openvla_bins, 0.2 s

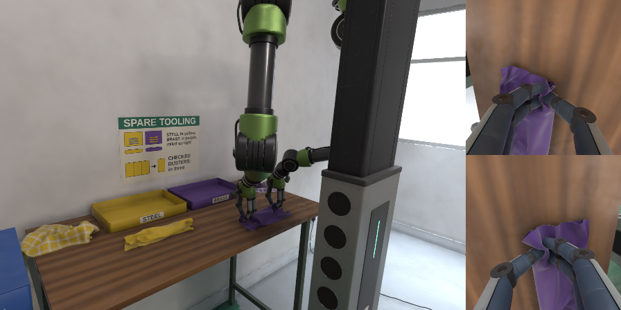R 186 229 1244, -4 98 20, 66 18 -73, 0, tips 0 -6 146, 12 7 147, -12 8 148. L 49 251 1122, -3 98 21, -67 -18 73, 0, tips 0 6 146, 12 -6 147, -12 -6 147. Base. Camera 1344, 4 -98 -21

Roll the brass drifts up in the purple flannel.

126 118 128 128 128 128 0 128 128 128 128 128 128 128 128 128 126 118 129 128 128 128 0 128 128 128 128 128 128 128 128 128 128 128 128
